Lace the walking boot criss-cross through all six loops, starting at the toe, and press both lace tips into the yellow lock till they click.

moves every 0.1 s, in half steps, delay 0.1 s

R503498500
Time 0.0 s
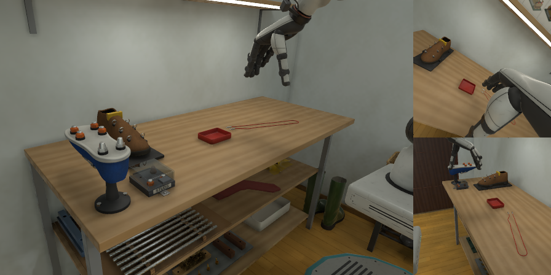C522 R551540486501600500442500581136t521485675i530648677m506649678r482650673l460647646e677480446

Ri499500500m500497500
Ri497500500m500473498r500485502l500497502
Ri494500500m501438479r501441491l502469509
Ri493500499m502425446r502417458l509424494
Rm503449441r503434425l510416453
Rm502480460r502472437l506450436
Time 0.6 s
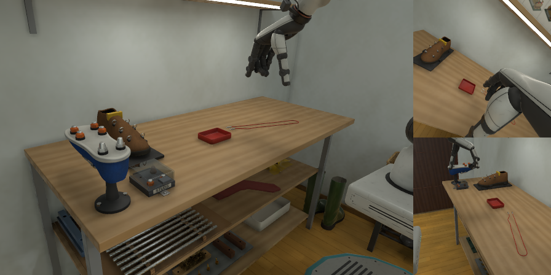C522 R551540486501600500442500582102t521484675i523645677m507571637r484570643l467583648e677480446

Rr501496470l501488454
R501500501m500499491l500502481
Ri500501500r500500497l501501493
R505506509t500506501i500496500m500500496l501501496
R509514519t500511501i500490500
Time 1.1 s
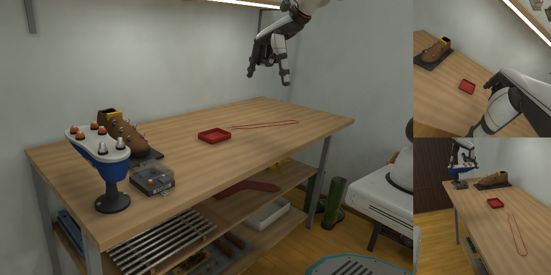C522 R551540486501600500442500581096t521485675i522643678m509562606r485557595l470555586e677480446

R514528539500502500500t500514501i500488500
R519542556499504501500t500513500i500489500
R523556571499504501500t500513500i500488500
R527562578501504501500t500512500i500489500
R527564578501506501500t500512500i500489500
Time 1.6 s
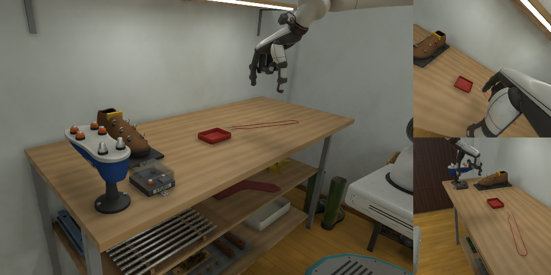C522 R555551500501600499444501583064t522506677i522623678m509562606r485557594l470555585e677480445

R526564579501506501500t500511500i500488494
R527564581503506503500t500510497i500488487
R527564581t500509492i501489480
R527564581503506500500t501510484i502490485
R526564579503506500500i502490493
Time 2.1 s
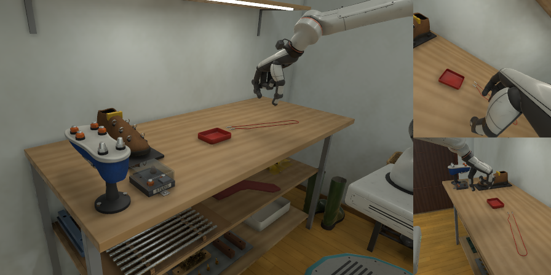C522 R562569522500600499447501585036t522525671i523602660m509562606r485557594l470555585e671480448

R526560576t500503491i501490499
R526558573504504502500t500507493i501488500
R521548559503506500500t501511495i500495500
R515532540t502510497i501495500
R507514523t501507499
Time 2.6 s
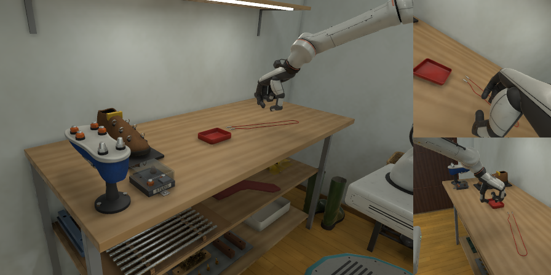C522 R568585540501600499450502587016t523538655i525589657m509561605r485557594l470555585e664481454

R504504507t500507500
Rt500498499i500498499
Rt500500499i500496498m500500496r500501497l501501497
R503498500501500501500t501503500i500500499m500501500r500501500l501500500
Rt501506500i500501500m500500501r500500501l500500501
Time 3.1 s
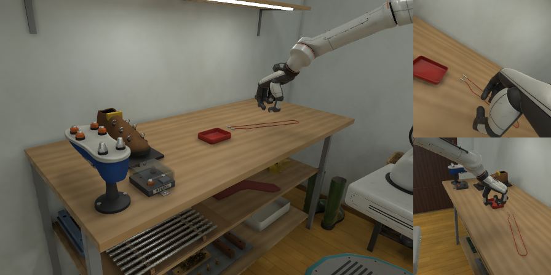C522 R569586542500600500451500587009t524542654i525584656m509562603r486557592l470556583e664481455

R500498500t500502500i500499500m500500501r500500501l500500501
R491502502i500500501m500500501r500500501
R483508508t500502499i500498499m500500499r500500499l501500499
R471514513t500502500i500501500m500500501r500500501l501500500
R461518517
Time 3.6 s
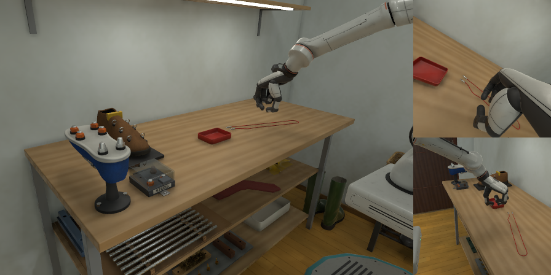C522 R566587543500600500451500587004t525547654i526584656m509561604r486557593l470556584e660482457

R452522519r500500501
R450524519501502501500
R448524520
R448522520
R451522520
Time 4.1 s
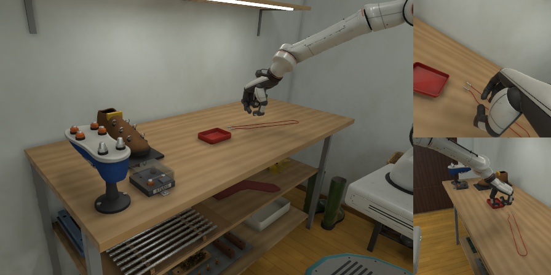C522 R552594549500600500451501587004t525548654i526586656m509561605r486557594l470556584e647486466

R458518516
R470514511
R483506508
R494500503
hold
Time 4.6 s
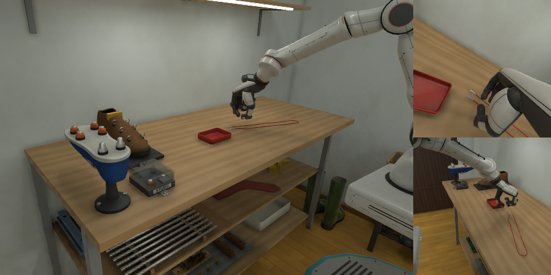C522 R543599552500600500451500587004t525548654i526586656m509561605r486557594l470556584e640490470

R503498500
hold
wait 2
R504496499
hold
hold
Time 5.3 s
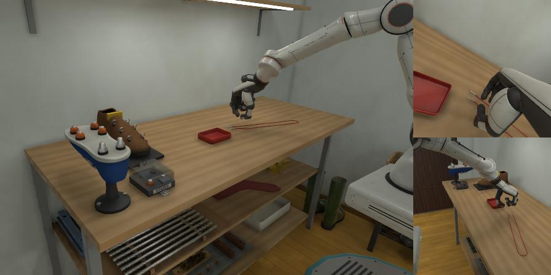C522 R543599552500600500451500587004t525548654i526586656m509561605r486557594l470556584e640490470

R503498500
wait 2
R501502501
R498508504
R495520510
R492532515
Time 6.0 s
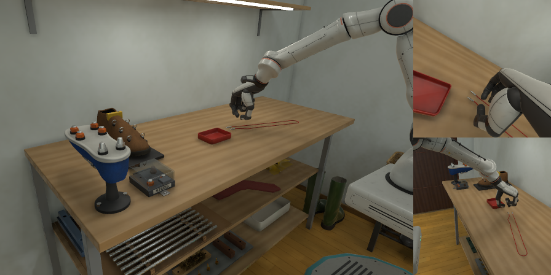C522 R542601553500600500451500587004t525548654i526586656m509561605r486557594l470556584e639491472

R489540518
R489540518
R491534514
R497528508
R498518504
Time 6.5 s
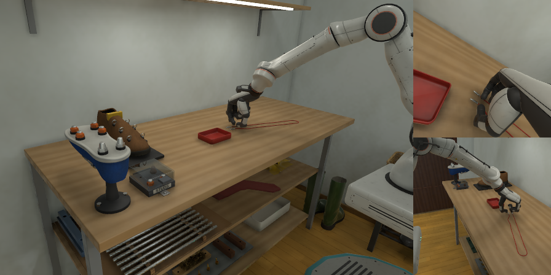C522 R539612558500600500451500587004t525548654i526586656m509561605r486557594l470556584e633496477

R501512501
R500504500
R501500499500500500500
hold
hold
